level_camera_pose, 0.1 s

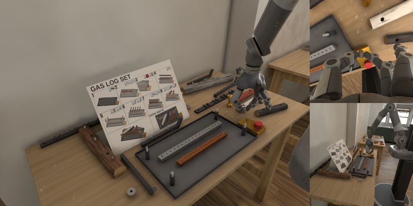R 373 552 797, 0 100 1, 99 0 17, 13, tips 0 -20 175, 30 99 175, 0 16 177, -30 98 175. Base. Camera 644, -3 54 84, 100 6 0
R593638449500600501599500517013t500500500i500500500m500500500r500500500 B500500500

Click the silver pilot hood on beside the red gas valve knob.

R595639445500600500599500517000t500507498i500498501m500490496r500497501
